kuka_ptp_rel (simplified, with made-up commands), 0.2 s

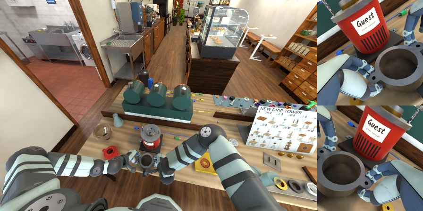R joints 85 -11 42 106 39 58 23, 354 76 825, -1 35 -94, 100 3 0, 15, tips 13 25 104, 21 53 105, 6 51 105, -9 34 51. L joints 56 67 61 124 -16 40 -79, 351 189 826, 0 -34 -94, -100 -2 1, 15, tips 13 -25 104, 20 -53 106, 5 -51 105, -9 -34 51. Torso joints 827. Base. Head 10 45. Camera 134 17 1563, 70 12 -71, 17 -98 0

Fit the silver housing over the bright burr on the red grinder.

R: PTP_REL {A1 0.33, A2 0.30, A3 0.78, A4 0.62, A5 1.12, A6 0.02, A7 0.51}
R: GRIP(0.5)
R: SET_ring({ring_x 0.0, ring_y 0.0, ring_z -2.0})
L: PTP_REL {A1 0.60, A2 0.54, A3 0.08, A4 0.86, A5 0.74, A6 0.35, A7 0.29}
L: GRIP(0.0)
L: SET_thumb({thumb_x -0.1, thumb_y -1.9, thumb_z 0.0})
L: SET_index({index_x -0.1, index_y 1.2, index_z 0.0})
L: SET_middle({middle_x 0.4, middle_y 2.0, middle_z -0.1})
L: SET_ring({ring_x 0.0, ring_y 0.0, ring_z -1.1})
